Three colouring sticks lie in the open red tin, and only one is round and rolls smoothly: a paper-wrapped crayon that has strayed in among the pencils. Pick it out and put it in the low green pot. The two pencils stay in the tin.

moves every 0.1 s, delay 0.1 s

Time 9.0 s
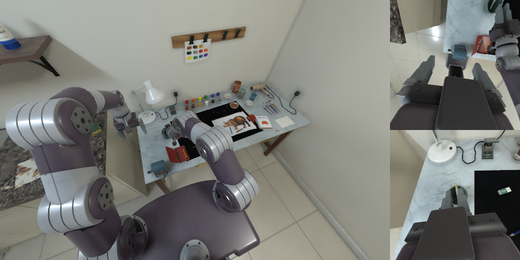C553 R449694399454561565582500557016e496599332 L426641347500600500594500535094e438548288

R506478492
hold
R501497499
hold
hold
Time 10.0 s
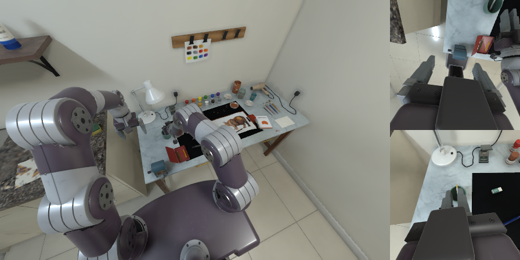C553 R452684396455562564582500557016e498589329 L426641347500600500594500535094e438548288

hold
hold
hold
hold
hold
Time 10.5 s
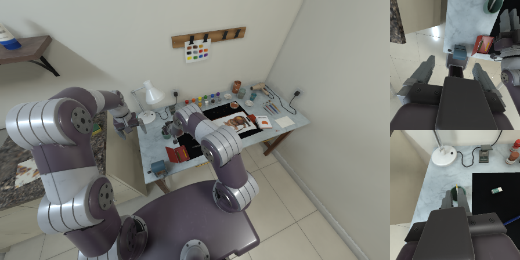C553 R452684396455562564582500557016e498589329 L426641347500600500594500535094e438548288

done
